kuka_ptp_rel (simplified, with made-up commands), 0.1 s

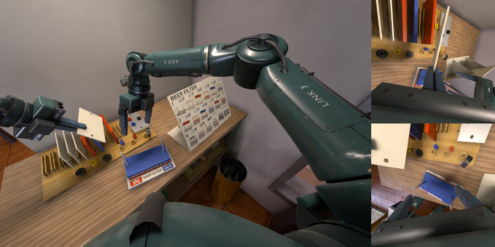R joints 106 2 -107 66 -51 74 6, 477 87 193, -17 27 -95, 75 -58 -31, 103. L joints 97 75 -90 114 -79 59 62, 476 262 217, 40 -44 -80, 29 -77 57, 3. Torso joints 418. Base. Camera 111 -17 503, 73 -16 -67, -21 -98 0

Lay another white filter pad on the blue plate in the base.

R: PTP_REL {A1 0.30, A2 0.33, A3 0.15, A4 -0.78, A5 1.09, A6 -0.27, A7 3.00}
L: PTP_REL {A1 0.62, A2 -0.16, A3 -1.64, A4 0.91, A5 1.40, A6 -3.67, A7 -0.46}
L: GRIP(0.2)
